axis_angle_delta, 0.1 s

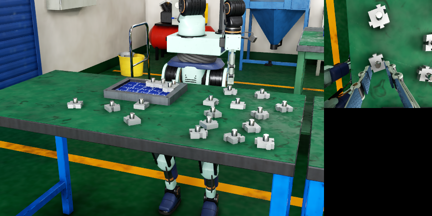R 313 264 68, 1 0 -100, 96 28 1, 37. Base. Camera 1852 590 480, -87 -36 -33, -38 93 0

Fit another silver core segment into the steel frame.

position: 0.0 0.0 -0.1; rotation: 1.00 -0.02 0.08 0.3
base: 0.0 0.0 0.0
